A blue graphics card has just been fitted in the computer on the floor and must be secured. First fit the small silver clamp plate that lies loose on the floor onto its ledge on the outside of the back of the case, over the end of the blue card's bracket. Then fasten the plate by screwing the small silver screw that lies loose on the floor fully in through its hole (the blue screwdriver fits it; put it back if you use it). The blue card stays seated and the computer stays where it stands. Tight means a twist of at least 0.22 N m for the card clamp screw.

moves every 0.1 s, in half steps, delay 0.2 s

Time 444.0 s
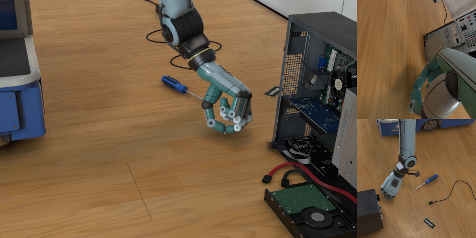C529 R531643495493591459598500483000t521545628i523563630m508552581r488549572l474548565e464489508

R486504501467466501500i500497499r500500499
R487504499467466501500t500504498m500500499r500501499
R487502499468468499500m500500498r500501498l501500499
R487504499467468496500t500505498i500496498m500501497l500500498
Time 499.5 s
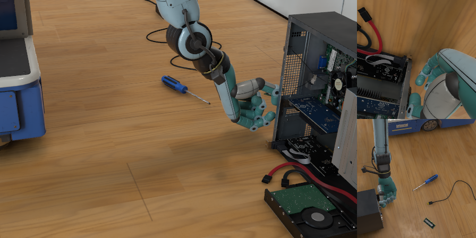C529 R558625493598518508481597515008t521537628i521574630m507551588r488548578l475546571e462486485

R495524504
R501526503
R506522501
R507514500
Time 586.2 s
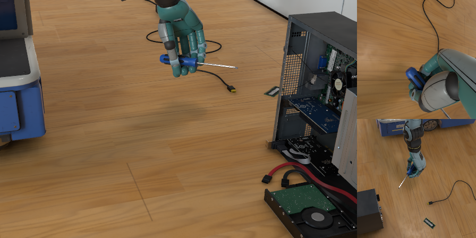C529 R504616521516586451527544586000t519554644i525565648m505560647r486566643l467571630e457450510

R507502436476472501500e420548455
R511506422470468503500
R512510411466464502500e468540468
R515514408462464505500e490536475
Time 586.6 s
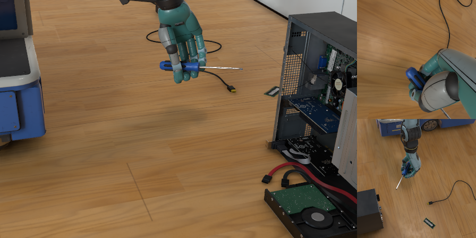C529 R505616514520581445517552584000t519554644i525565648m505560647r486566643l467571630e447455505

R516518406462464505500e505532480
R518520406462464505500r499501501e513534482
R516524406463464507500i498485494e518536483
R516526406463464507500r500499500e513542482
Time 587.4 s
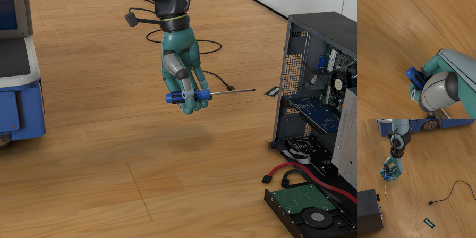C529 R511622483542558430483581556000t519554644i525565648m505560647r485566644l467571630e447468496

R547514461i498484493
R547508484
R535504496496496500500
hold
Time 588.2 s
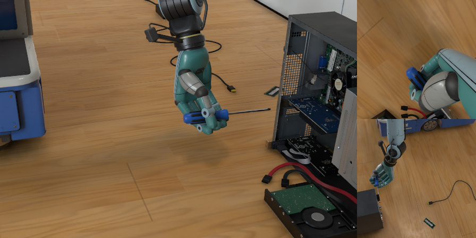C529 R521625473550548428473588539000t519554644i524565648m505560647r485566644l467571631e452475495

R504500500
R511498502
R515498502
R518498502i500483493r500500501
R520498503
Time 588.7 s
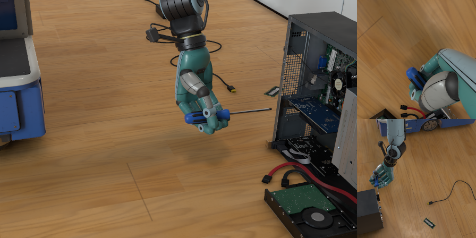C529 R522625473550548428473588539000t519554644i524565648m505560647r485566644l467571631e453476495

R518498502
Rr500498499l500498499
R509498501
hold
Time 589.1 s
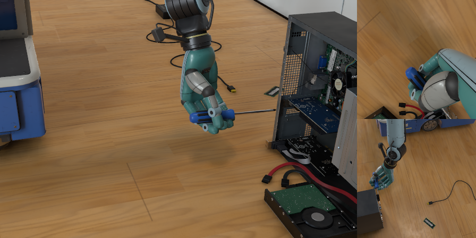C529 R525624474550548428473588539000t520554644i527565648m505560647r485566645l467572631e454476495

hold
hold
Rt502519491i497483492r501499500l501499500
hold
hold
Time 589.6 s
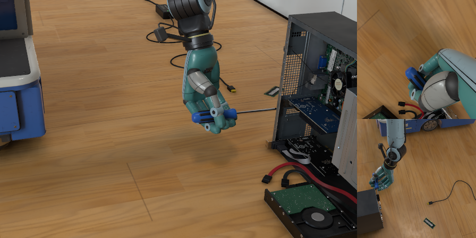C529 R525624474550548428473588539000t520554644i527565648m505560647r485565644l467571630e454476495

hold
Rt503519491
hold
hold
Ri498482492
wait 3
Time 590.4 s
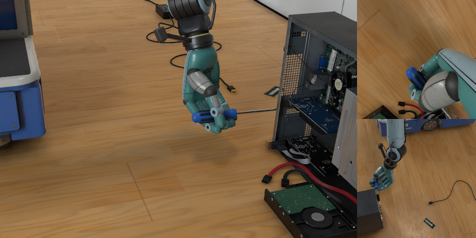C529 R525624474550548428473588539000t519554644i525565648m505560647r486565644l467572631e454476495

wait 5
Rr499500500
hold
hold
R503500499
R504500498
hold
hold
hold
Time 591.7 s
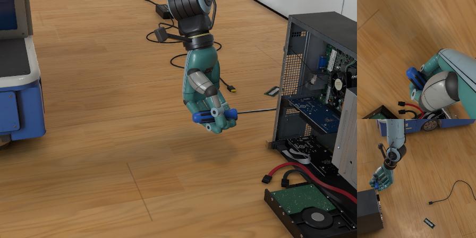C529 R525624474550548428473588539000t519554644i524565648m505560647r485565644l467572631e455477495

R502500501
hold
hold
hold
hold
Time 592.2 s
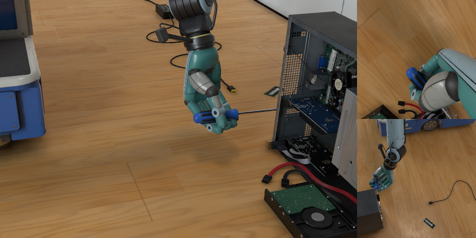C529 R526625474550548428473588539000t519554644i524565648m505560647r485565644l467572631e455477495

R502498501
hold
hold
hold
hold
R498500499
R497500498t504520491l501499500
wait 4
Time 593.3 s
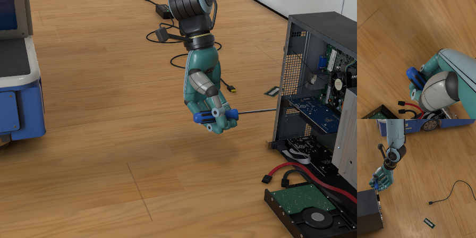C529 R525624474550548428473588539000t519554644i524565648m505560647r485566645l466572631e454477495

R499496502
R499494502
hold
hold
hold
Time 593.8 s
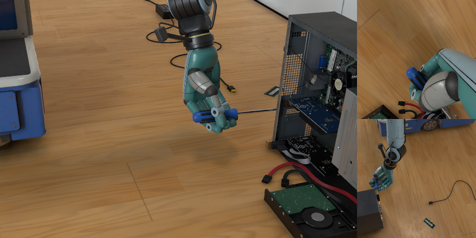C529 R525624474550548428473588539000t519554644i524565648m505560647r485566645l466572631e454476495

R499498502
R499496502
hold
hold
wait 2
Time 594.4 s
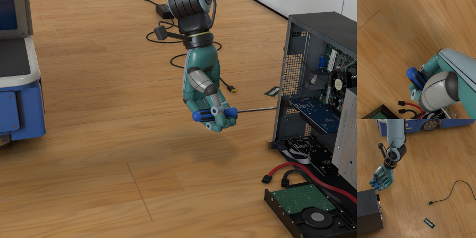C529 R525623474550548428473588539000t519554644i524565648m505560647r485566645l466572631e454475495

hold
R502498501
hold
hold
hold
R502500501
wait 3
R502500501
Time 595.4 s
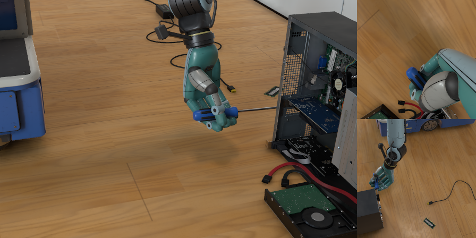C529 R525623474550548428473588539000t519554644i524565648m505560647r485566645l466572631e455475495

hold
hold
R502498501
hold
Rt504521490r500500501
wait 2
R503500499t504520490r501495498
hold
R504500500
Rr500498499
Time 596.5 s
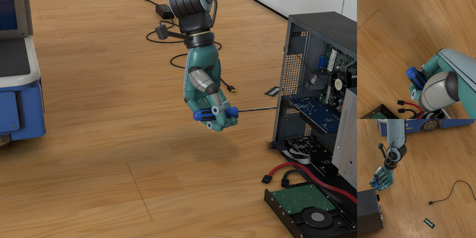C529 R526624474550548428473588539000t519554644i524565648m505560647r485564645l467572631e455476495

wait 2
R503500499516502505500
R503498499528502508500
R504498498528502508500
Rt504520490r500499500
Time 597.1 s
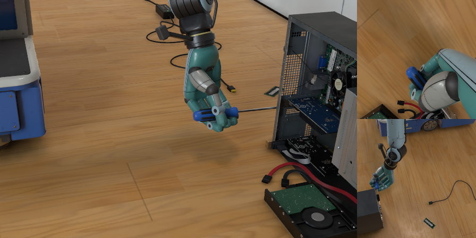C529 R526624474549550429472586542000t519554644i524565648m505560647r485564645l467572631e457474494

hold
hold
Rr500498499
hold
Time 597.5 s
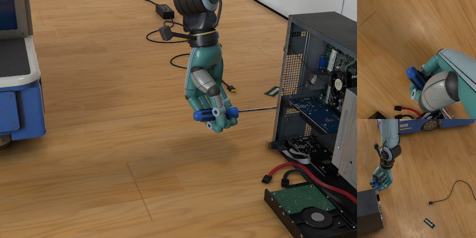C529 R526624474548558434470581550000t519555644i524565648m505560647r485564645l467572631e461470491

R502498501503500502500
R502500501516500505500
R502500501528500508500r501499500l500499500
R503500499526502507500
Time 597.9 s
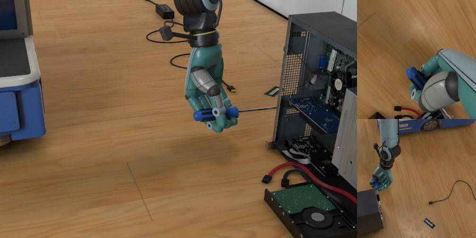C529 R526624474548559435469580551000t519554644i524565648m505560647r485564645l467572631e462469491

R503498499518502504500
Rl501498500
Rt504521490
hold
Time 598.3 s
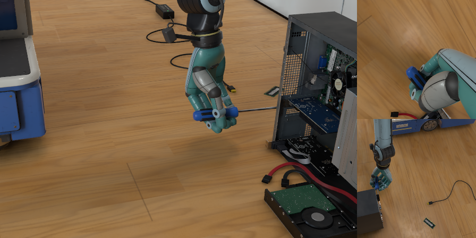C529 R526625475545568442467573560000t519555644i524565648m505560647r485564645l466572631e469464487

Rl501497499
R502500501502500501500
R501500503508500502500
R502500501512500503500l501498500
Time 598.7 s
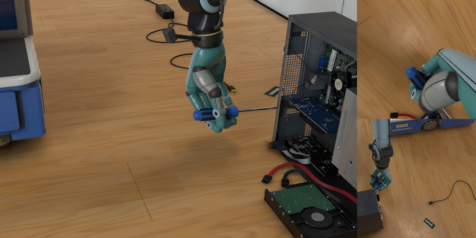C529 R526625475545569443467572561000t519555644i524565648m505560647r485564645l467571631e470464487

R500500500516500505500
R501500498517500506500
R501500498517500506500r499499500l501497499
R503500499516502505500e524490477
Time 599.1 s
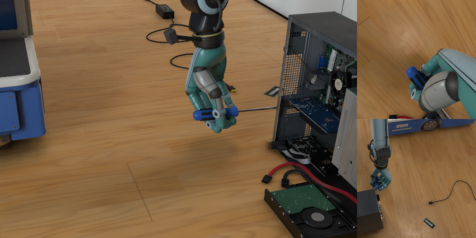C529 R526625475544573447465568565000t519555644i524565648m505560647r485564645l466571631e476461485

R502498501511502502500
Rl502498499
R503498499503500499500
Rl502499500
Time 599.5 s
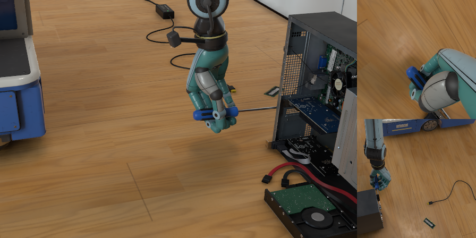C529 R525625475542577452464562569000t519555644i524565648m505560647r484564646l466570631e479459482

hold
hold
R502500501502500501500l501498499
R501500498511500505500
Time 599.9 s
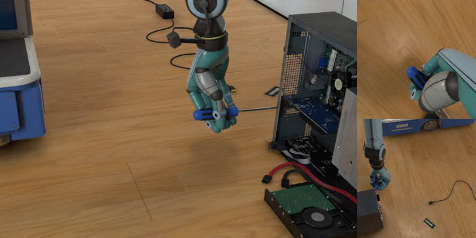C529 R526625475542578453464562570000t519555644i524565648m505560647r484564646l467571631e479459481

R501500498522502506500
R503500499526502507500l501499500
R502500501522500506500
hold
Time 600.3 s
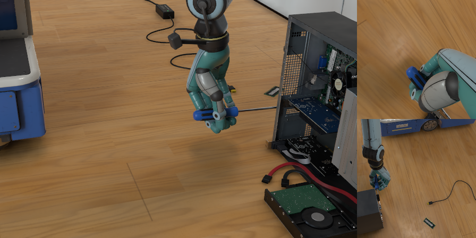C529 R525626475540581458463557573000t519555644i524565648m505560647r484564646l467571631e477460478

R502500501506500501500
hold
R502500501
Rr500499500
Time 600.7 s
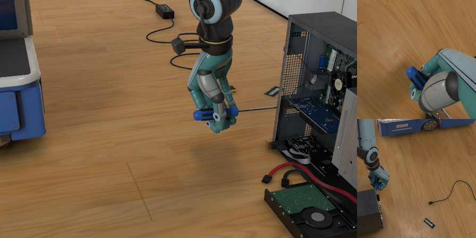C529 R525626475538585464461550577000t519555644i524565648m505560647r484564646l467571631e476461475

R502500501506500501500
R501500498520500505500
R503500499528500508500l501498499
R503500499524500507500
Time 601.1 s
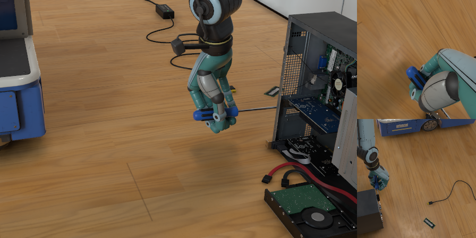C529 R525626476538586465461549578000t519555644i524565648m505560647r484564646l467571631e475462474

R502500501
Rl502499500
Rt503521490
hold
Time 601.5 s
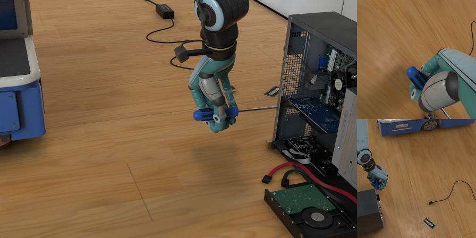C529 R525627476535590475460539583000t519555644i524565648m505560647r484564646l467571631e474464470

Rl501499500
R502500501508500502500
R502500501521500508500
R503500499527500510500l500498499
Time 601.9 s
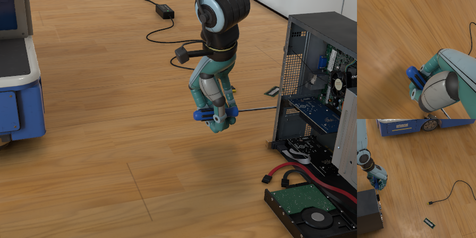C529 R525627476535591476459538583000t519555644i524565648m505560647r484564646l467571631e474464470

R503500499524502507500
hold
Rl501499500
hold
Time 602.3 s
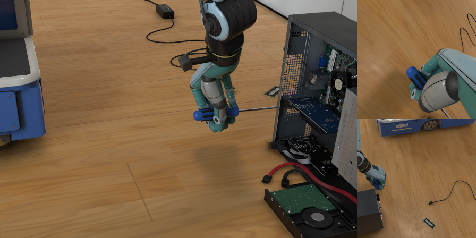C529 R525627476531594486458527587000t519555644i524565648m505560647r484564646l466571631e473467466

hold
R503500499516500505500r500499500
R503502499527500510500
R501502498527500510500
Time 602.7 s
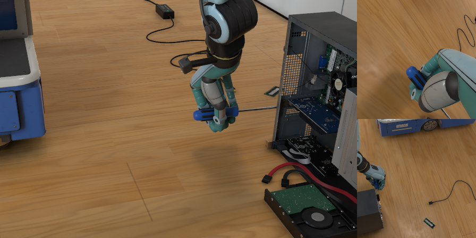C529 R525627477531595489458524588000t519555644i524565648m505560647r484564646l467571631e473469464

hold
hold
hold
hold
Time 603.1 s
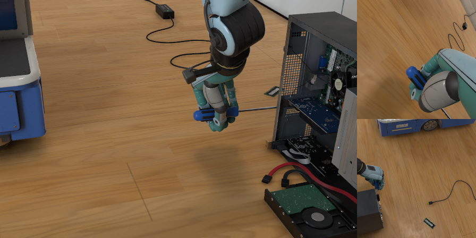C529 R525627477527596500458512590000t519555644i524565648m505560647r484564646l467571631e472473460

R502498501
R502498501503500502500
R502500501516500505500
R502500501527500510500
R503500499525500509500
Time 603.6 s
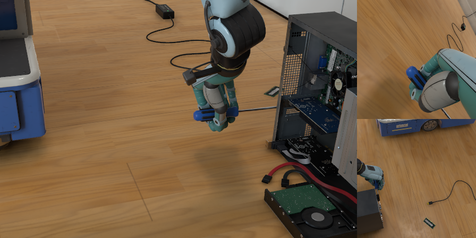C529 R525627477526596502458509590000t519555644i524565648m505560647r484564646l467571631e471475459

R501500498517500506500
hold
hold
R502500501t503521490
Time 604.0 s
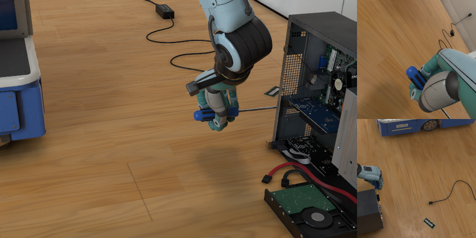C529 R525627478523596513457498590000t519555644i524565648m505560647r484564646l466571631e470481456

hold
R502500501502500501500
R502500501514500504500
R502500501527500510500
R502500501527500510500
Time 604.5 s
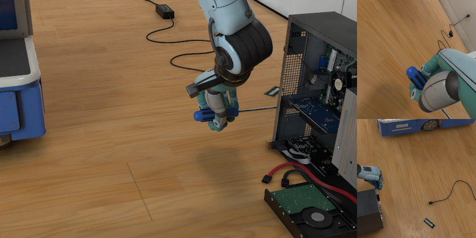C529 R525628478523596514457497590000t519555644i524565648m505560647r484564646l466571631e469482455

hold
R502500501
hold
hold
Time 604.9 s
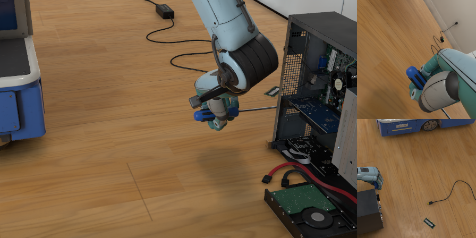C529 R524628479519595526458484589000t519555644i524565648m505560647r484564646l466571631e466491453

hold
Rt502521490
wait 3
Rr501499500
hold
hold
R500500500
hold
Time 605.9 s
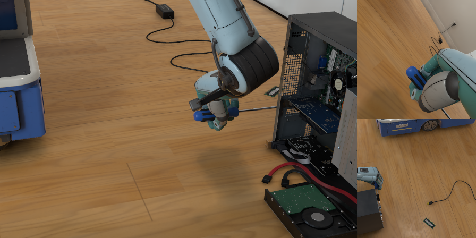C529 R525628478519595527458484589000t519555644i524565648m505560647r484564647l466571631e466491453

Rr499500500
hold
hold
R497500501
hold
hold
R497500501
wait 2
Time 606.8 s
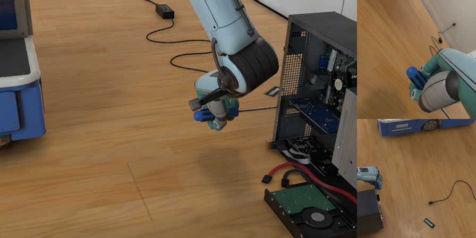C529 R524628478519595526458484589000t519555644i524565648m505560647r484564647l466571631e466491453

Rl502498499
hold
hold
Rl501499500
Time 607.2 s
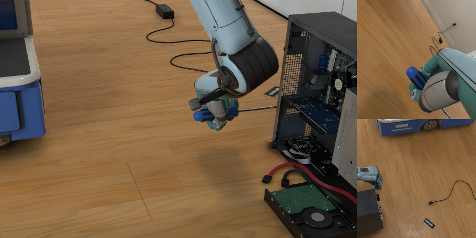C529 R524628479519595526458484589000t519555644i524565648m505560647r484564647l466571631e466491453

R498498499
hold
Rt503520490r501500500
Rl502498499
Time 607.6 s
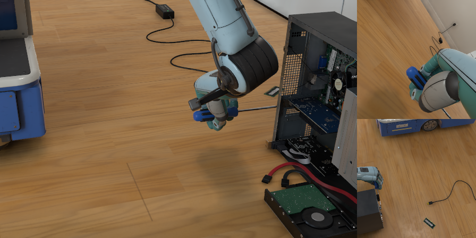C529 R524628478519595526458484589000t519555644i524565648m505560647r484565647l466572631e466491453

R500500500
Rt503519491r501493497
Rl501499500
Rt503520491r501495498l501500500
R498498499r500498499l501500500
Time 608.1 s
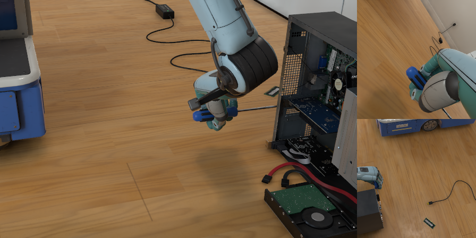C529 R524628478519595526458484589000t519555644i524565648m505560647r485562646l467572630e466491453

Rr500499499l501499500
Rt503520490
hold
hold
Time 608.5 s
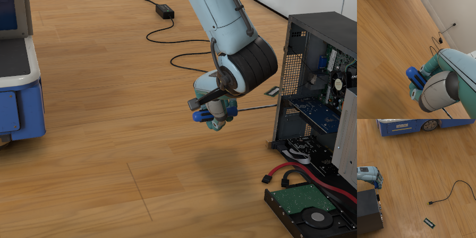C529 R524628478519595526458484589000t519555644i524565648m505560647r485562645l467572631e466491453

R498500499
Rt503520490
Rr500499500
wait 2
R499502497
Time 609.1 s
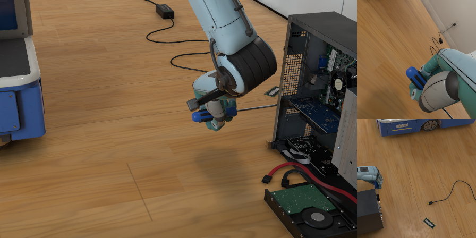C529 R523628478519595526458484589000t519555644i524565648m505560647r485562646l467572631e466491452

R499506497
Rl500498500
hold
R500502500r500499500
Rt503521490l501497499
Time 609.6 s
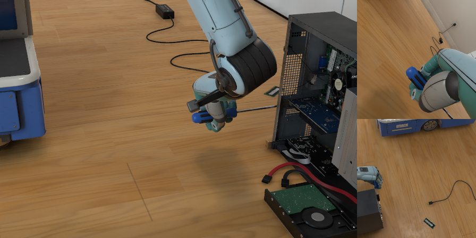C529 R523628478519595526458484589000t519555644i524565648m505560647r485562646l466572631e465492452

hold
Rr500501500
Rl501499500
hold
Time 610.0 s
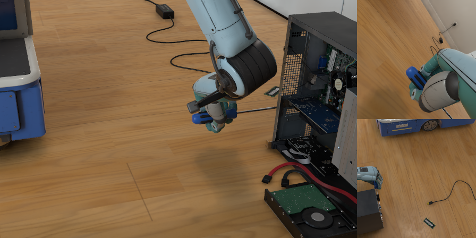C529 R523629478519595526458484589000t519555644i524565648m505560647r485562646l466571631e465492452

Rt503520490r501494497
Rr501495498
R503498499
Rr500498500l501498499
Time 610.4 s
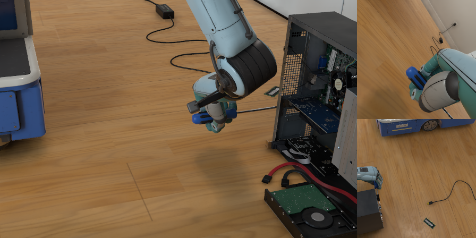C529 R523629478519595526458484589000t519555644i524565648m505560647r485561645l466571631e465492452

hold
Rr500499500
Rr500501500l501499500
R500500500
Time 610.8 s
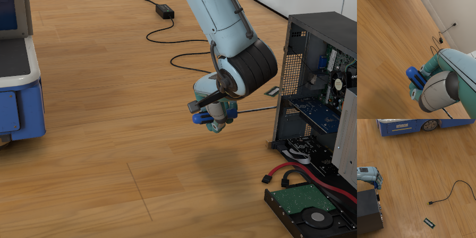C529 R524629478519595526458484589000t519555644i524565648m505560647r485561646l466571631e465492452

Rr500500499
Rr501498499
R502500501r501497499
hold
hold
